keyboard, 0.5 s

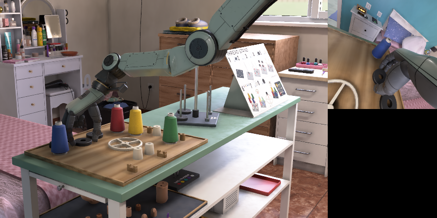R -263 436 1320, -2 100 -1, -89 -2 -46, 56, tips 19 15 149, 31 91 150, 8 90 150, -13 48 79. Base. Camera 464, 0 25 97, 100 -1 0

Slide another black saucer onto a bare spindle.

> x21 thumb 0 4 -1 index 0 -7 0 middle 0 -6 -1
